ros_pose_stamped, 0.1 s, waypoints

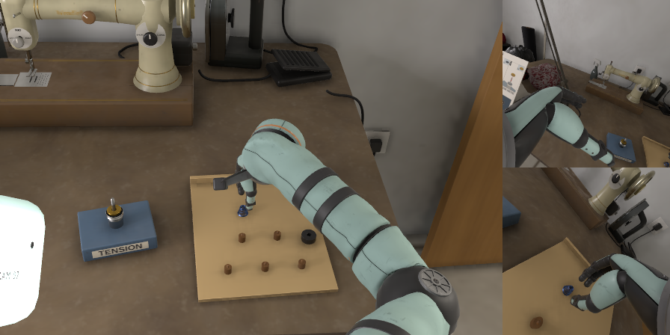R 682 -312 814, 0 0 -100, 100 4 0, 25, tips 13 21 105, 20 58 106, 5 58 106. L 478 81 1089, 48 -67 -57, -77 -64 10, 81, tips 13 10 103, 18 -89 104, 3 -89 105. Base. Camera -40 -180 1511, 75 -14 -65, -15 -99 4
right_pose: {position: {x: 0.6821, y: -0.3116, z: 0.8140}, orientation: {x: -0.692, y: -0.722, z: 0.001, w: 0.001}}
right_gripper: {position: 0.0248}
right_thumb: {thumb_x: 0.0130, thumb_y: 0.0209, thumb_z: 0.1047}
right_index: {index_x: 0.0197, index_y: 0.0582, index_z: 0.1057}
right_middle: {middle_x: 0.0053, middle_y: 0.0584, middle_z: 0.1057}
left_pose: {position: {x: 0.4782, y: 0.0808, z: 1.0894}, orientation: {x: 0.812, y: -0.356, z: 0.399, w: 0.236}}
left_gripper: {position: 0.0806}
left_thumb: {thumb_x: 0.0127, thumb_y: 0.0103, thumb_z: 0.1033}
left_index: {index_x: 0.0178, index_y: -0.0890, index_z: 0.1043}
left_middle: {middle_x: 0.0034, middle_y: -0.0895, middle_z: 0.1053}
base: {forward: 0.0000, left: 0.0000, turn_left: 0.000}

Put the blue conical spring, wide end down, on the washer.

right_pose: {position: {x: 0.6870, y: -0.3123, z: 0.8040}, orientation: {x: -0.692, y: -0.722, z: 0.001, w: -0.001}}
right_gripper: {position: 0.0251}
right_thumb: {thumb_x: 0.0131, thumb_y: 0.0206, thumb_z: 0.1048}
right_index: {index_x: 0.0198, index_y: 0.0580, index_z: 0.1059}
right_middle: {middle_x: 0.0053, middle_y: 0.0584, middle_z: 0.1058}
left_pose: {position: {x: 0.4788, y: 0.0816, z: 1.0891}, orientation: {x: 0.811, y: -0.356, z: 0.399, w: 0.237}}
base: {forward: -0.0002, left: -0.0002, turn_left: 0.000}
